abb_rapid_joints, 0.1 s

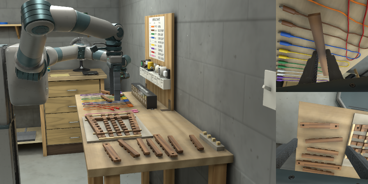R joints -12 120 18 123 -63 78 -142, 429 -422 264, 0 0 -100, 0 100 0, 128. L joints 94 58 -104 94 -101 107 -24, 549 530 92, -26 43 -87, -86 -52 0, 21. Torso joints 712. Base. Camera 237 -1828 550, 20 96 -19, 98 -21 -1
T_ROB_R: MoveAbsJ [-11.7,120.3,17.8,123.2,-62.6,77.5,-142.0], vmax, fine, tool0;
T_ROB_R: g_MoveTo 128.0;
T_ROB_L: MoveAbsJ [94.1,58.1,-103.6,94.2,-100.5,106.9,-23.9], vmax, fine, tool0;
T_ROB_L: g_MoveTo 20.7;
Set_torso [712.5];
Set_base [0.0,0.0,0.0];

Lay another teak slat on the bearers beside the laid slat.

T_ROB_R: MoveAbsJ [-11.6,120.2,17.8,123.2,-62.6,77.5,-142.0], vmax, fine, tool0;
T_ROB_L: MoveAbsJ [98.6,51.5,-110.4,96.3,-88.4,105.6,-4.6], vmax, fine, tool0;
T_ROB_L: g_MoveTo 0.0;
Set_base [0.0,0.1,0.0];
